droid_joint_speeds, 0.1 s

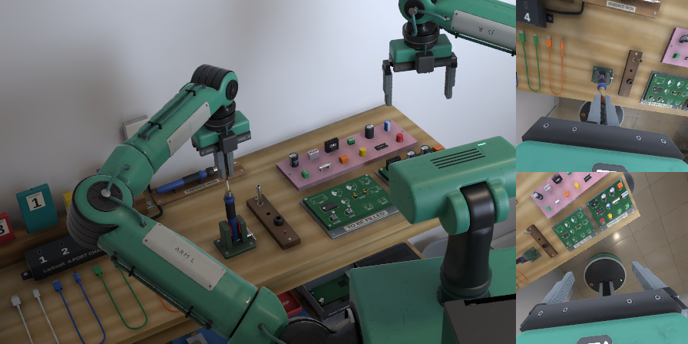R joints 135 17 -108 76 -49 98 -125, 575 -62 335, 0 0 -100, 0 -100 0, 110. L joints 135 51 -121 96 117 -93 59, 572 338 206, 0 0 -100, 36 -93 0, 6. Torso joints 448. Base. Camera -838 337 1283, 79 -4 -61, -11 -99 -8

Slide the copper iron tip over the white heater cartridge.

[0.00, 0.00, 0.00, 0.00, 0.00, 0.00, 0.00, 0.00, 0.01, 0.03, 0.00, 0.02, 0.01, -0.01, 0.00, 0.71, 0.000, 0.000, 0.000, 0.00]
